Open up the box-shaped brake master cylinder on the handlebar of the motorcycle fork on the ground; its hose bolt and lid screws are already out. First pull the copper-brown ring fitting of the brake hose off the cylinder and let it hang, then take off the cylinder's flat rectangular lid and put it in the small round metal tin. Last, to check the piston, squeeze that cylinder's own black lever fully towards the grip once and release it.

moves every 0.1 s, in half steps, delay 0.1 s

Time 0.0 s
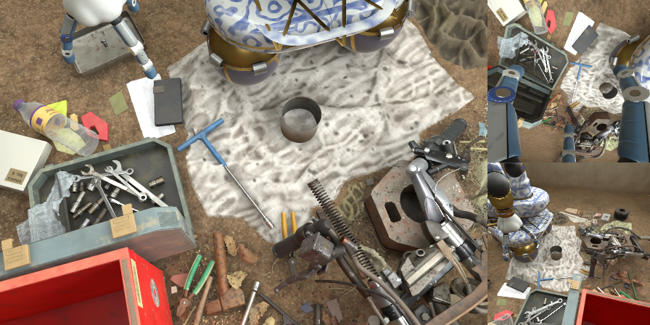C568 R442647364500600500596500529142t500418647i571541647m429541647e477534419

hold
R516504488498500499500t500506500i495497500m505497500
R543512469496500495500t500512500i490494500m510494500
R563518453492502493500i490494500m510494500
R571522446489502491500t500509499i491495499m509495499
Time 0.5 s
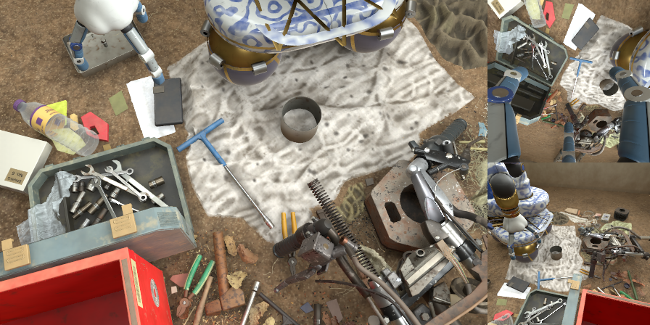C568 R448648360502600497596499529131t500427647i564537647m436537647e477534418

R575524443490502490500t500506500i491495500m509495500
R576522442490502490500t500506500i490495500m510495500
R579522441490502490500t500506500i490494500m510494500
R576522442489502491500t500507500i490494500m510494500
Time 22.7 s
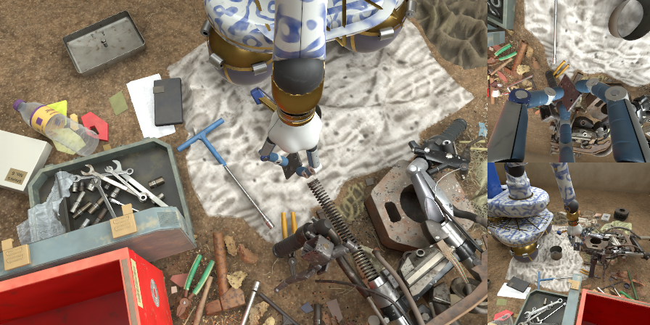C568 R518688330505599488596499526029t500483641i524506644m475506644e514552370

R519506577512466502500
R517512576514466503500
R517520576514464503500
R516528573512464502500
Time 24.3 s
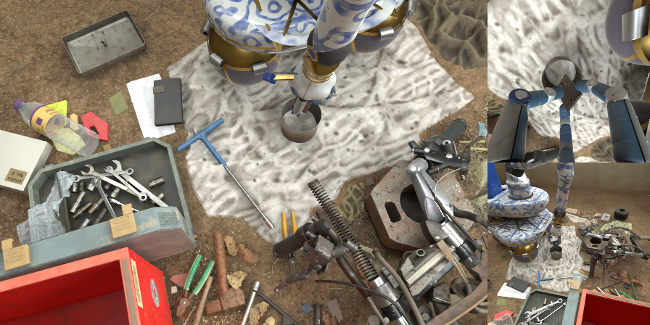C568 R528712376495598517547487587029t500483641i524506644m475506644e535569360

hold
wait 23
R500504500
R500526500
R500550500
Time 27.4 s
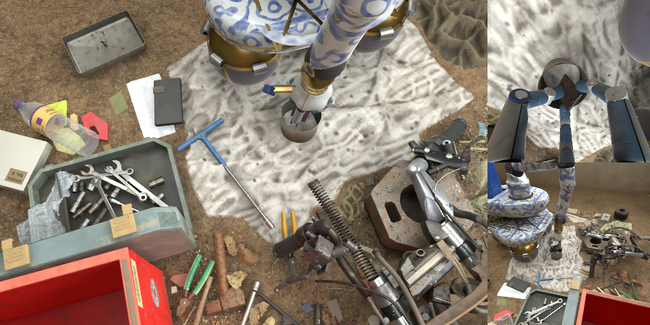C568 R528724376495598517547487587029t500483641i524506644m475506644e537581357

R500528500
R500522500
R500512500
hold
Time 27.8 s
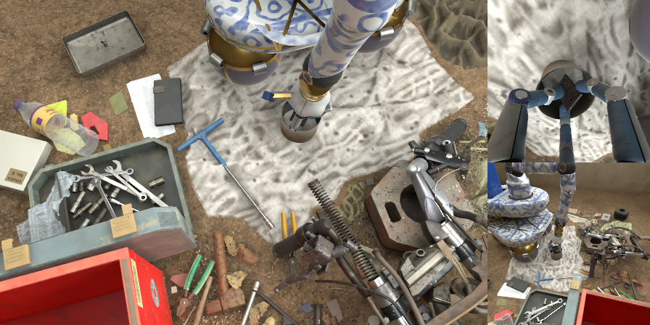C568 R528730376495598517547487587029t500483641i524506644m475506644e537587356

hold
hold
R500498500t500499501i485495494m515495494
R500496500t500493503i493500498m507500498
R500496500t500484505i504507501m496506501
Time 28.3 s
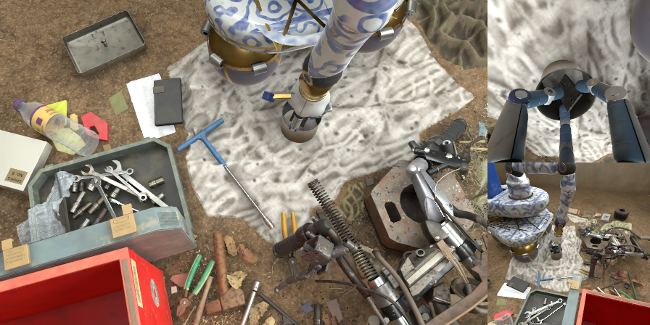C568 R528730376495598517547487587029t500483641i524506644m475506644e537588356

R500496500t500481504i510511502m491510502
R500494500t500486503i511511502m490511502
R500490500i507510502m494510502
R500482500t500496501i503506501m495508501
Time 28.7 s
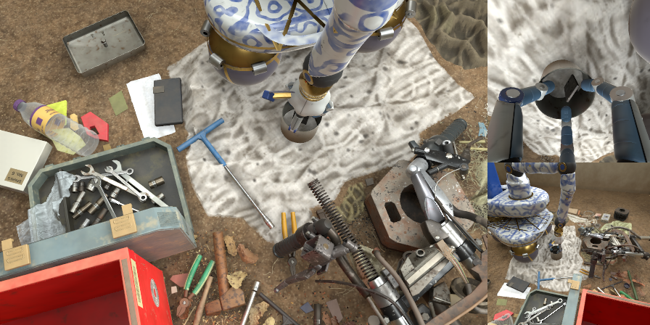C568 R528729376495598517547487587051t500465646i531514646m470513645e537587356

R500474500i500504500m497507501
R500464500i499500500m499502500
R500460500m501499500
R500472500
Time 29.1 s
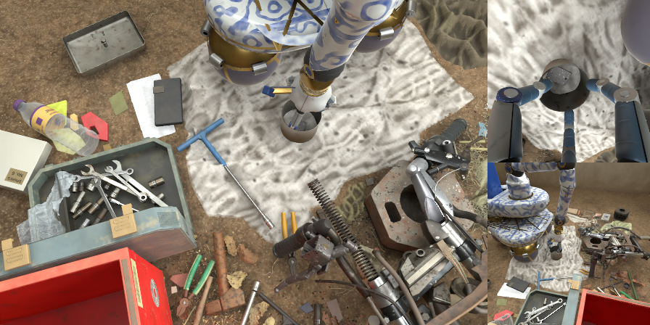C568 R528724376495598517547487587062t500462647i533520647m466521647e537581357

hold
hold
R500500500
hold
Rt500499500i501500500m499500500
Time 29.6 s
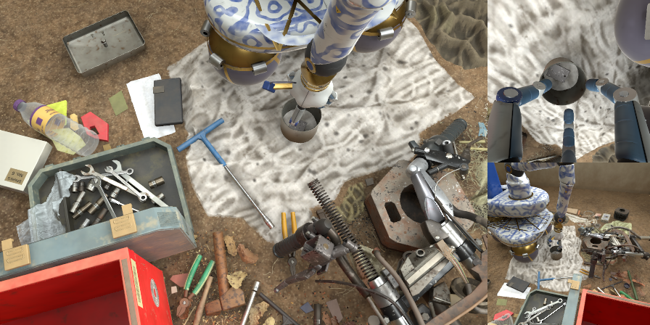C568 R528720376495598517547487587061t500462647i533519647m467519647e537577358

R486494481496510500500t500493500i506503500m494503500
R468488455490522497500t500488500i511506500m490506500
R456484439489530496500t500484500i515508500m486508500
R451482432487532495500t500482500i516509500m484509500
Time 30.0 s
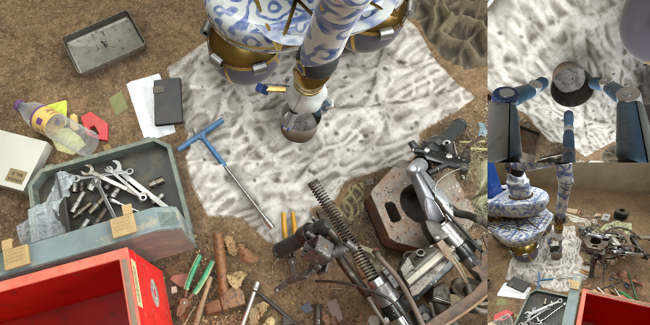C568 R524719370498599513556490582076t500454647i539523647m460523647e531576358

R451480432487532495500t500482500i517510500m483510500
R453480433487534495500t500484500i517510500m483510500
R453482433486534497500
R455484429484532496500t500492499i507504499
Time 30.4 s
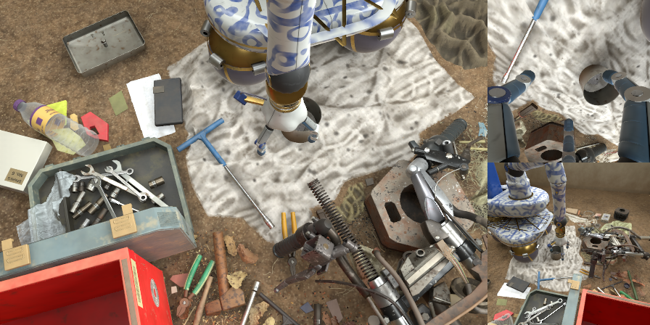C568 R514715355503600504574495567120t500432647i559534647m441534647e512571361

R460486428485532494500
R463490427487532495500t500497500
R468492422486534497500
R473494421486532497500
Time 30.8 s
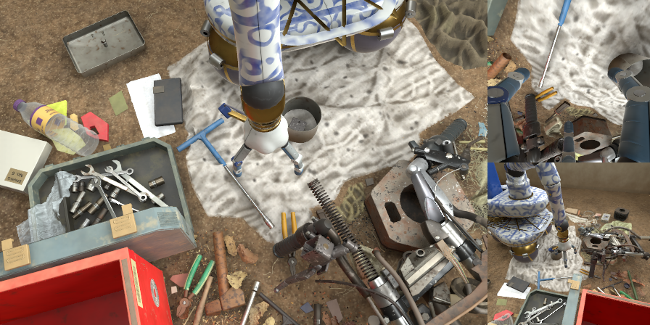C568 R505712338506600493588498547130t500426646i564537646m437536647e500571365

R480498420484532496500
R485500421484532496500e501520494
R491504417486532497500
R498510417486532497500
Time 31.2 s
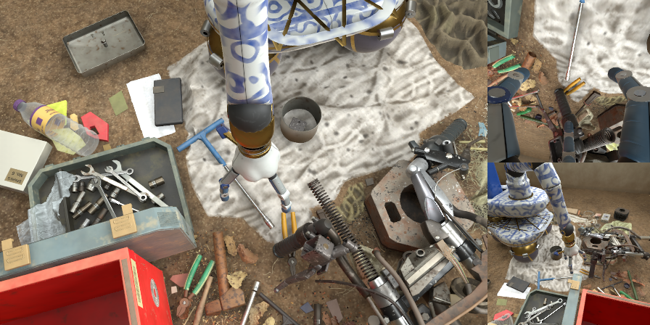C568 R501712321506598481597499525131t500426647i564537646m437536647e497575365

R504518420486534497500
R509526422484534496500
R516532431486530497500
R521536441488528498500
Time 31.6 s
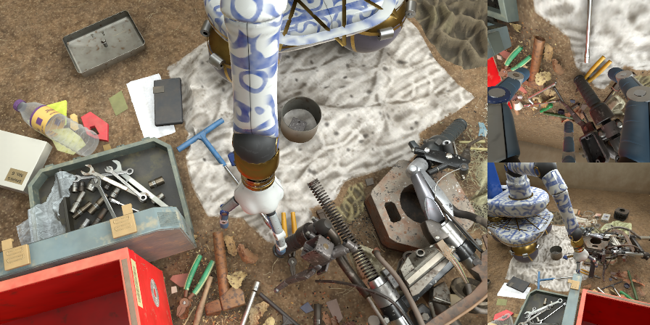C568 R502716303503596471600497500131t500426647i564537646m437536647e502583361

R519532458489522499500
R514522476491514500500
R510512487
R505506491497504501500
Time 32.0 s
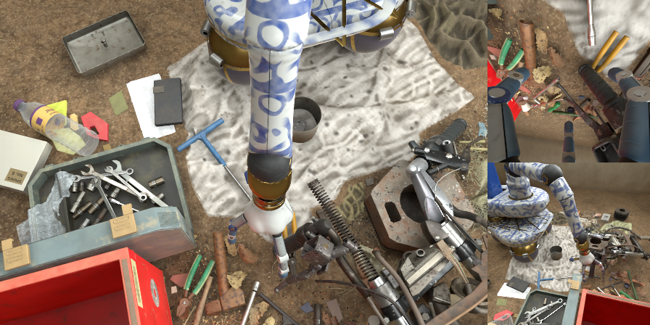C568 R506722295500594465599495487131t500426647i564537646m437536647e509592358

hold
hold
hold
R507520488
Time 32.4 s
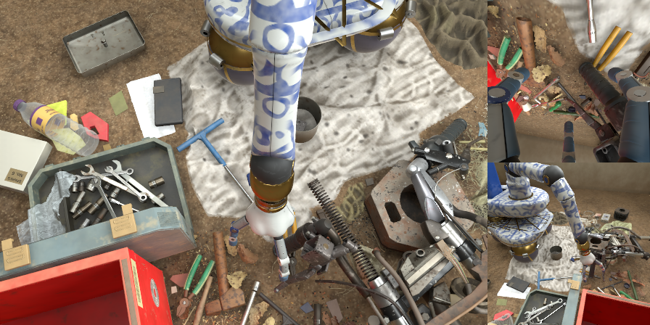C568 R506722294499593464599495486131t500426647i564537646m437536647e510593358

R513538477
R515544474
R513538477
R512532482498500499500
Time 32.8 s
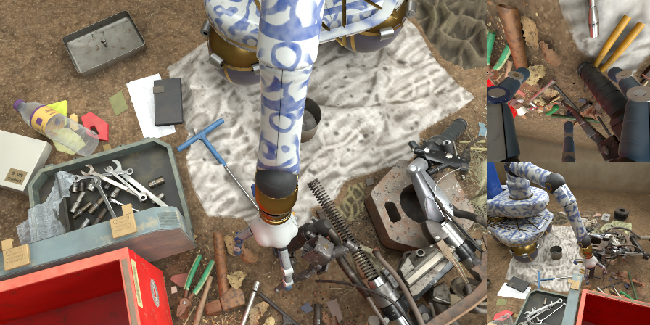C568 R508730290499594465599495486131t500426647i564537646m437536647e513602358

R509526484
R505514491
hold
hold
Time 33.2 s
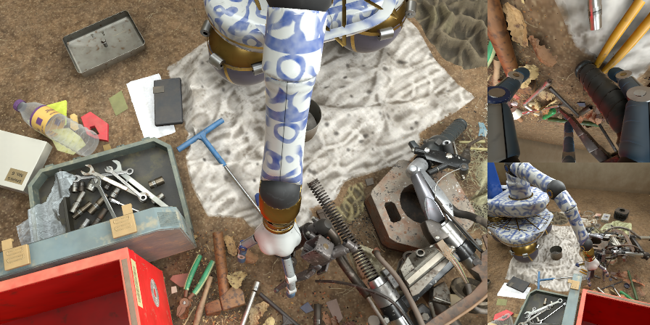C568 R510734288500593464599495486131t500426647i564537646m437536647e515610358

hold
R501500498t500506500i495497500m503498500
R501502498
R503502499i499500500m503498500
R504502497t500502500m503498500
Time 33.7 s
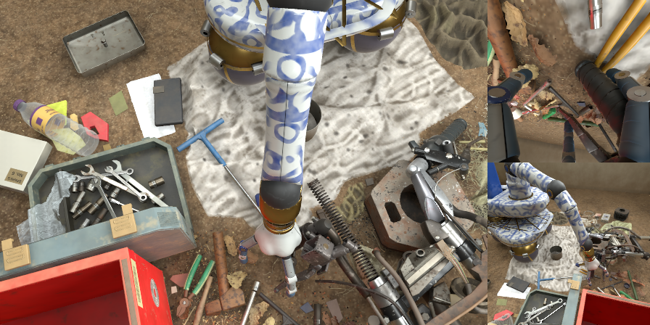C568 R510734287500593464599495486123t500431647i561534646m439535647e515610358

R504502497t500501500m503498500
R504502497t500501500m503498500
R504502500t500502500m504498500
R505502503t500503500
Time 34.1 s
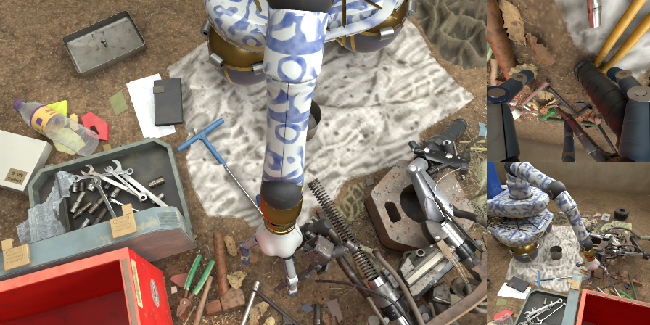C568 R511735287500593464599495486121t500433647i563535646m443533647e515611358

R507502504m504498500
R506502506t500502500m504498500
R506502506t500502500
R506502506m500501500
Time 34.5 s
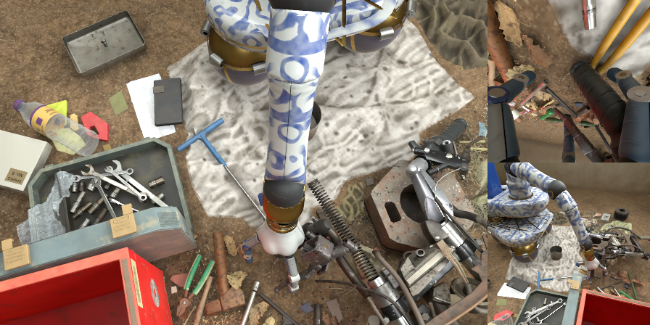C568 R512735288500593464599495486117t500436647i563536646m446531647e516611358

R506502506t500502500m500501500
R506502506t500502500
R508502507m501501500
R510502508
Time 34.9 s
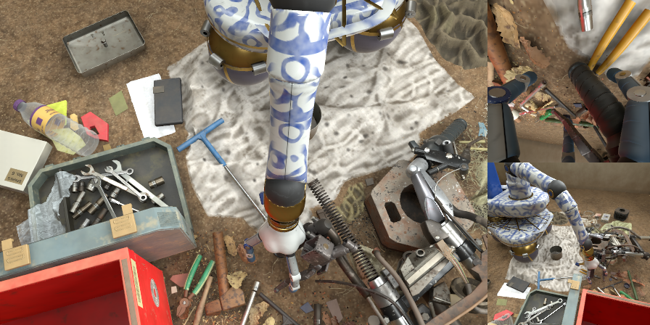C568 R513736289500593464599494486117t500438647i562536646m443532646e516610358

R509502509t500501500
R510502510m502501500
R511502509
R511502509t500499500i495497501m506499501
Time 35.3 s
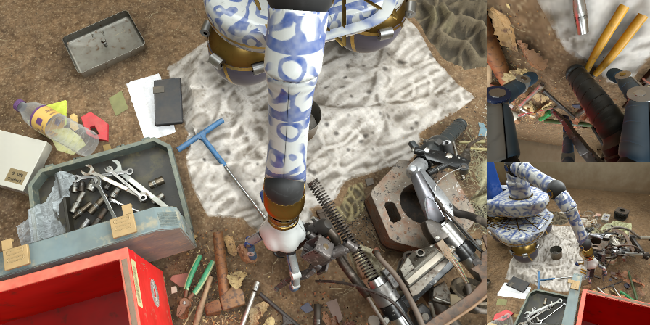C568 R513736290502594465599493485118t500439647i562536646m440532646e515610358

R513502510t500507501i484491503m518492502
R516502509t500517500i472484502m531485500
R514502508t500524498i466480498m538481496
Rm533483496
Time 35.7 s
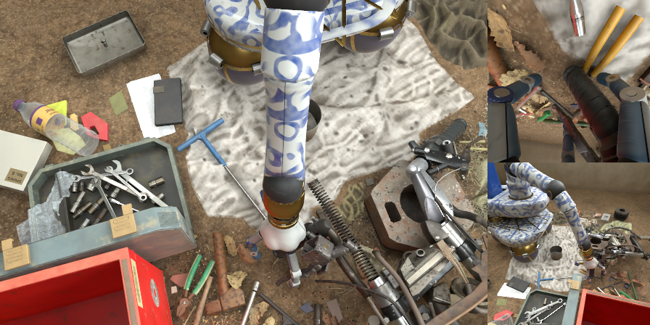C568 R514736290503593464599491486089t500449647i544526649m451527647e514610358

Rt500520495i477487492m533482490
Rt500517495i477486490m530484489
Ri477486490
Rt500505499
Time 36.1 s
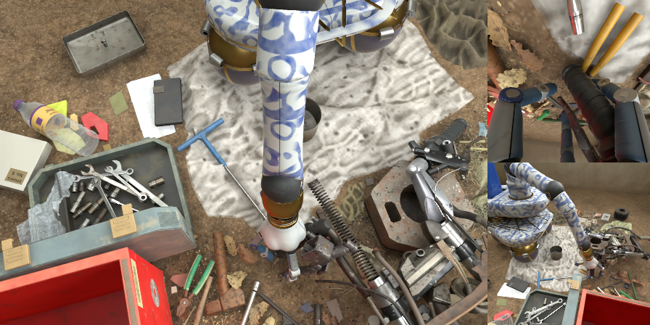C568 R514736290505593463599489486054t500474642i533522647m463515646e512610359

Rm526491491
hold
hold
hold
hold
hold
Ri482485492
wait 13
R508502514
R510502515
R511504517
hold
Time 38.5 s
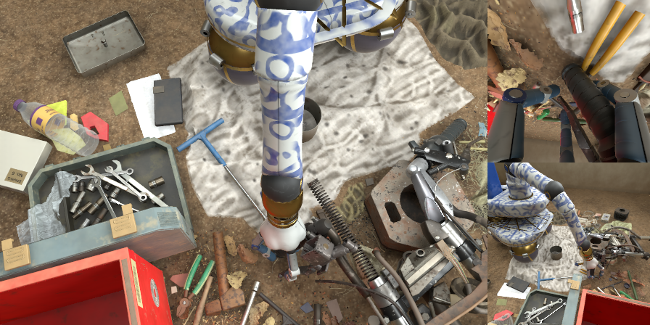C568 R514736290505592462598489486051t500476642i532523647m464513645e511610359

R511504517
hold
hold
R511504517
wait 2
R507502513t500498501i484487494m522491493
R501502510t500483506i500496501m506500502
R497500505t500459507i523510503m482514504
R494498499t500451503i530514500m474522501
R491498495t500466500i535516497m472526498
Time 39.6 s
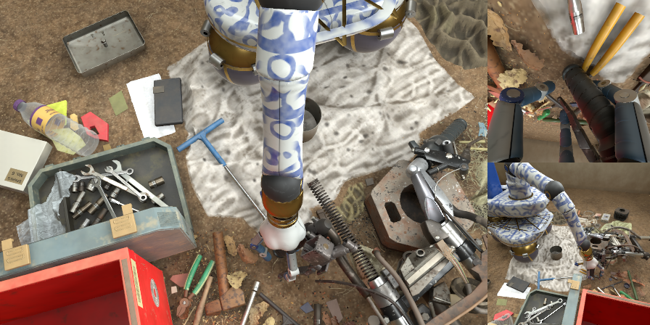C568 R514736290504593463599490486069t500460648i535525648m459515648e512610359

R490498492t500482497i521510496m480523494
R488496489t500492499i510504498m486515495
R483492489t500495499i501500500m497503499
R485482498m504497502
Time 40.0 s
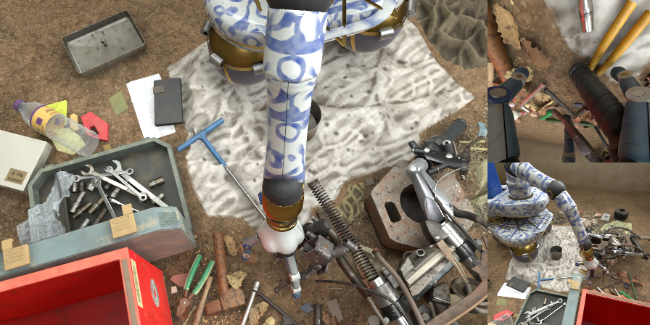C568 R512736288501593464599494486142t500424647i567539646m428543644e515611358

R489472512t500501500i499499500m507494503
R487458520m505496502
R483448527
R479434530
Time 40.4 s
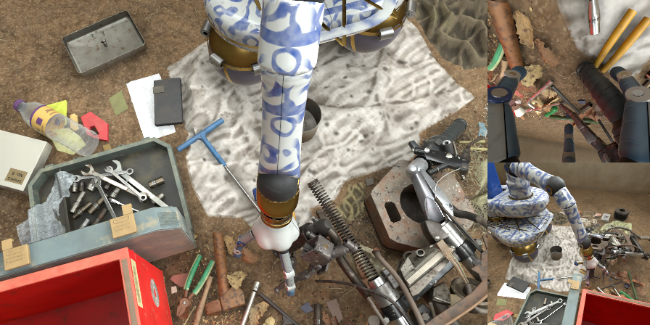C568 R509730290500593464599495486139t500422647i566538647m432539646e513604358

R474424531
R471418527
R469416524
R471422518
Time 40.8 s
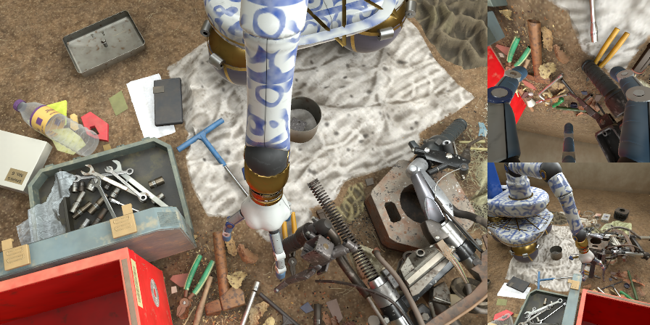C568 R503714296499593463599495486138t500423647i567538646m433539647e507585360

R476434514
R484462507
R495486502
hold
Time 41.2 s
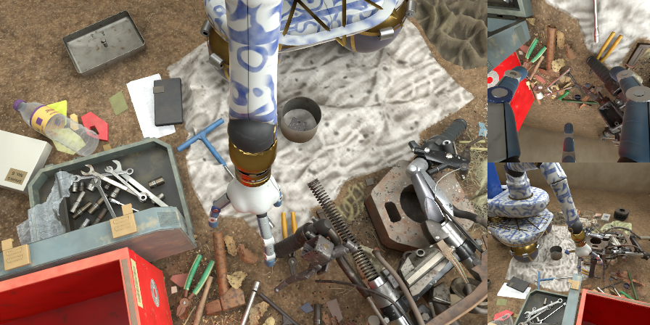C568 R498701299499593464599495486138t500423647i567538646m433539647e503573364

hold
hold
hold
hold
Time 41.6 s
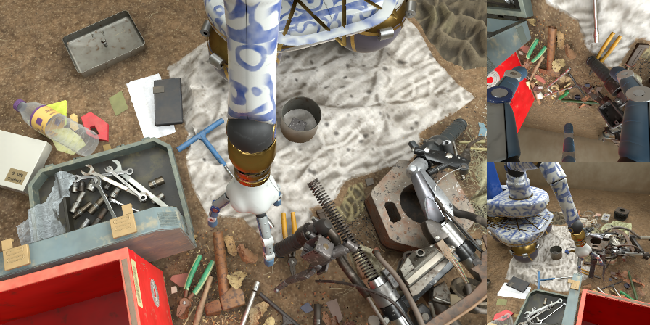C568 R498701299500593464599495486138t500423647i567538646m433539647e503573364

hold
hold
hold
hold
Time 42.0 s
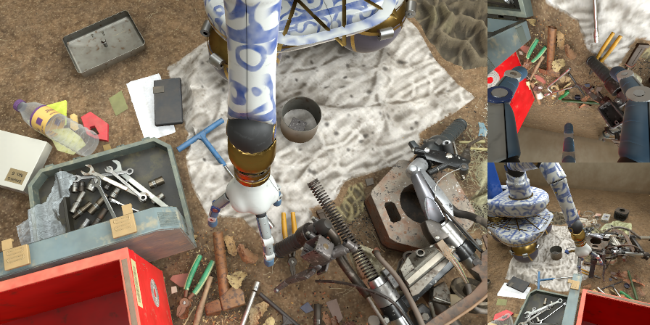C568 R498701299500593464599495486138t500423647i567538646m433539647e503573364

done
